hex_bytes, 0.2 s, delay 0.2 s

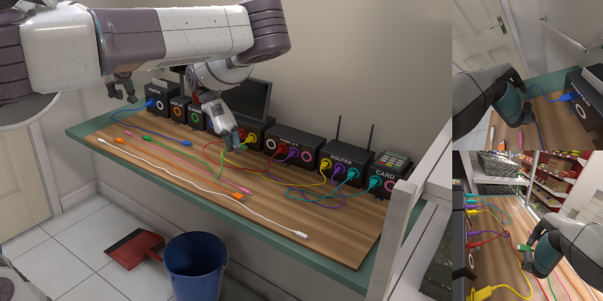R 32 644 1094, 33 94 3, 13 -2 -99, 4, tips 24 39 133, 27 72 136, 9 56 78. L -377 619 1417, 13 96 24, 84 2 -54, 13, tips 24 -35 133, 26 -82 135, 9 -54 93. Base. Camera 730, 0 51 86, 100 0 0

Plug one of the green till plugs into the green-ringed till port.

7806A37E48977F865DFFF7F47F3800800800800800800800800800800800800800E35800800800800800800800800800800800800
